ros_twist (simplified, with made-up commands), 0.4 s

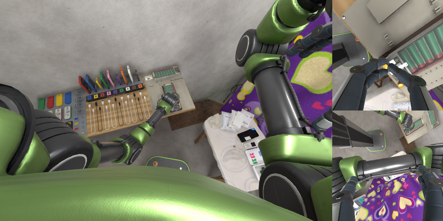R 272 -207 1622, 0 0 -100, 100 0 0, 126, tips 0 -75 146, 12 74 147, -12 74 147. L 527 36 901, 0 2 -100, 96 -27 -1, 0, tips 0 8 145, 12 -10 147, -12 -6 145. Base. Head 10 66. Camera 94 9 1814, 40 7 -91, 17 -99 0

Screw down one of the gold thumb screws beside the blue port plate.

right_twist: {linear: {x: 0.000, y: 0.000, z: 0.000}, angular: {x: 0.00, y: 0.00, z: 0.00}}
right_gripper: {position: 0.126}
right_thumb: {thumb_x: 0.000, thumb_y: 0.000, thumb_z: 0.000}
right_index: {index_x: 0.000, index_y: 0.000, index_z: 0.000}
right_middle: {middle_x: 0.000, middle_y: 0.000, middle_z: 0.000}
left_twist: {linear: {x: 0.005, y: 0.006, z: 0.026}, angular: {x: 0.00, y: -0.03, z: 1.30}}
left_gripper: {position: 0.017}
left_thumb: {thumb_x: 0.000, thumb_y: 0.032, thumb_z: 0.005}
left_index: {index_x: 0.000, index_y: -0.026, index_z: 0.002}
left_middle: {middle_x: 0.000, middle_y: -0.028, middle_z: 0.003}
cmd_vel: {linear: {x: 0.000, y: 0.000}, angular: {z: 0.000}}
head: {pan: 0.00, tilt: 0.00}
